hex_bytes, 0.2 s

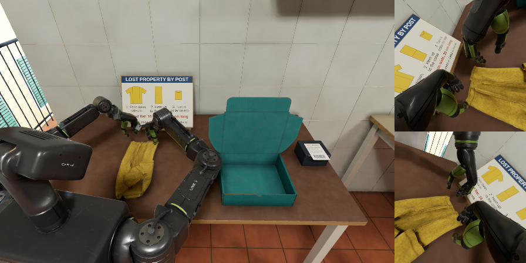R -228 680 846, -4 100 4, -57 -6 82, 32, tips 15 24 124, 21 70 126, 4 70 126, -13 71 121, -28 73 110. L -349 684 908, -3 100 -3, -76 -4 -65, 32, tips 14 -24 124, 21 -70 125, 4 -70 125, -13 -71 122, -27 -72 110. Base. Camera 1572, 0 60 80, 100 1 0

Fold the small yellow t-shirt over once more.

76D7757F87FE7F787AAB480080080080080080080080080080080080080080080088A73E7F57FC7FD86EAB88008008008008008008008008008008008008008008007F47B1875
